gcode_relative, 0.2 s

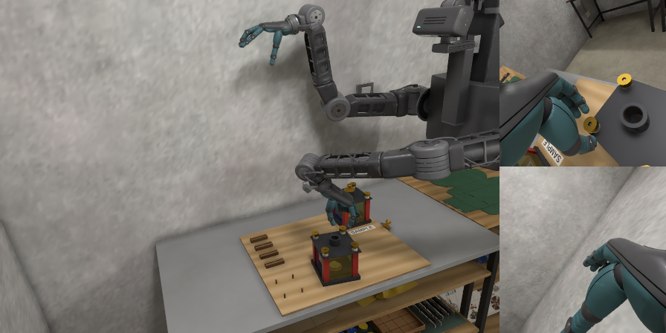R 666 -286 709, 59 -6 -80, 80 -7 59, 96, tips 15 -12 123, 21 106 124, 4 106 125, -13 107 122. L 521 -9 159, 1 0 -100, 84 -55 1, 36, tips 16 -22 124, 24 -73 125, 7 -74 125, -10 -40 64. Base. Camera 1069 879 830, -25 -88 -39, -94 31 -10

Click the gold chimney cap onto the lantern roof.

T2 G91 G1 X-7.3 Y-2.1 Z16.3 A-0.1 B-0.7 C2.9 S35.4
T2 M100 (ring) 0.0 0.1 1.0
